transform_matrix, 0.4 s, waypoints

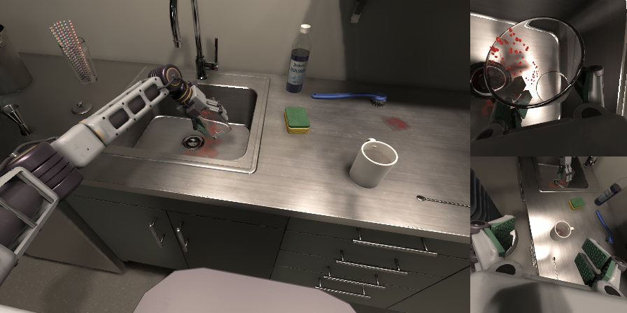R 427 -317 449, 33 57 -75, 90 -43 6, 112. L 772 209 121, 27 -50 -82, 25 -79 56, 82. Camera 105 13 690, 67 12 -74, 17 -98 0
right matrix: 0.291 0.899 0.328 0.427 0.695 -0.434 0.574 -0.317 0.658 0.061 -0.751 0.449; gripper: 0.112
left matrix: 0.931 0.250 0.266 0.772 0.355 -0.790 -0.500 0.209 0.085 0.560 -0.824 0.121; gripper: 0.082

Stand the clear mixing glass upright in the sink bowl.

left matrix: 0.880 0.127 0.458 0.793 0.270 -0.926 -0.263 0.205 0.391 0.356 -0.849 0.104; gripper: 0.070
